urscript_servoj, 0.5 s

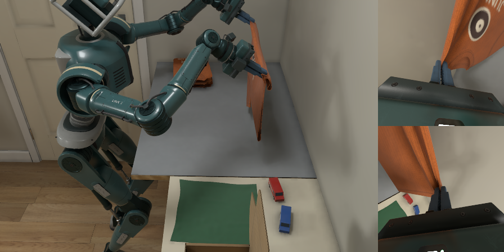R joints 97 38 -70 96 -130 80 -35, 631 -173 1200, 85 1 -53, 53 -1 85, 4. L joints 80 41 -44 96 45 -86 -53, 632 254 1203, 85 -1 -53, -53 -1 -85, 4. Torso joints 375. Base. Camera 449 -1235 1799, -4 79 -61, 100 4 -2
servoj([1.6897, 0.6622, -1.2206, 1.6781, -2.2701, 1.3939, -0.6150]) # right
rq_move(247) # right
servoj([1.3957, 0.7092, -0.7644, 1.6734, 0.7785, -1.4941, -0.9319]) # left
rq_move(246) # left
set_torso([0.375])
set_base([0.000, 0.000, 0.0000])

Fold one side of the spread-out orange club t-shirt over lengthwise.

servoj([1.6897, 0.6566, -1.2219, 1.6639, -2.2725, 1.3875, -0.6209]) # right
rq_move(255) # right
servoj([1.3982, 0.7018, -0.7679, 1.6580, 0.7733, -1.4864, -0.9374]) # left
rq_move(247) # left
set_base([-0.002, 0.000, 0.0000])
